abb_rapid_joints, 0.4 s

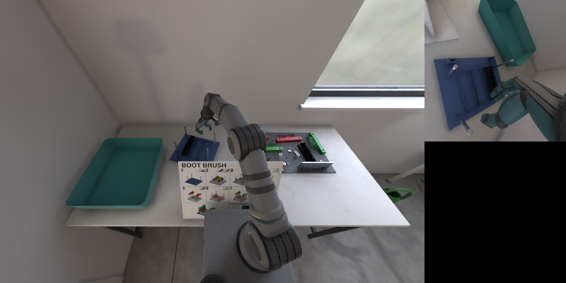R joints -18 47 -1 62 18 59 -91, 580 195 173, 24 -32 -92, -8 94 -34, 36, tips 13 15 104, 20 63 105, 6 64 105. Torso joints 580. Base. Head 0 50. Camera 17 160 748, 64 0 -77, 0 -100 0
MoveAbsJ [-18.0,47.3,-1.0,61.5,18.3,58.8,-91.4], vmax, fine, tool0;
g_MoveTo 36.2;
Set_thumb [12.7,14.9,104.4];
Set_index [19.8,63.4,105.1];
Set_middle [5.8,64.0,104.9];
Set_torso [579.7];
Set_base [0.0,0.0,0.0];
Set_head [0.0,49.9];

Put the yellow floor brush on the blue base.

MoveAbsJ [5.8,55.0,16.7,66.1,-11.0,80.6,-134.4], vmax, fine, tool0;
g_MoveTo 36.4;
Set_thumb [12.3,14.6,104.4];
Set_index [19.7,63.0,105.1];
Set_middle [5.8,64.1,104.9];
Set_base [-0.1,-0.1,0.0];
